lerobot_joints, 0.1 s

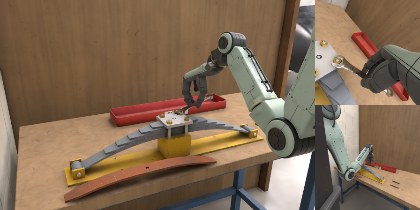R joints 34 9 121 12 -94 -18, 529 -232 155, 1 -3 -100, 98 -20 1, 12, tips 20 40 148, 31 71 150, 9 72 149, -14 52 68. Torso joints 734. Base. Camera 85 653 516, 53 -77 -35, -82 -57 0
{"j1.pos": 34.1, "j2.pos": 9.3, "j3.pos": 120.8, "j4.pos": 12.2, "j5.pos": -93.8, "j6.pos": -18.2, "grip.pos": 10, "thumb_x.pos": 19.9, "thumb_y.pos": 40.5, "thumb_z.pos": 148.5, "index_x.pos": 31.0, "index_y.pos": 71.2, "index_z.pos": 150.2, "middle_x.pos": 9.0, "middle_y.pos": 71.6, "middle_z.pos": 149.4, "ring_x.pos": -13.7, "ring_y.pos": 51.6, "ring_z.pos": 67.7, "t1.pos": 734.4, "forward.pos": 0.0, "left.pos": 0.0, "turn_left.pos": 0.0}

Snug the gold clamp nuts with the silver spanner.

{"j1.pos": 33.2, "j2.pos": 8.1, "j3.pos": 122.5, "j4.pos": 9.2, "j5.pos": -93.9, "j6.pos": -15.1, "grip.pos": 0, "thumb_x.pos": 21.9, "thumb_y.pos": 64.8, "thumb_z.pos": 139.6, "index_x.pos": 28.0, "index_y.pos": 56.3, "index_z.pos": 143.9, "middle_x.pos": 6.9, "middle_y.pos": 59.2, "middle_z.pos": 143.6, "ring_x.pos": -13.6, "ring_y.pos": 50.8, "ring_z.pos": 68.2, "t1.pos": 734.5, "forward.pos": 0.0, "left.pos": 0.0, "turn_left.pos": 0.0}
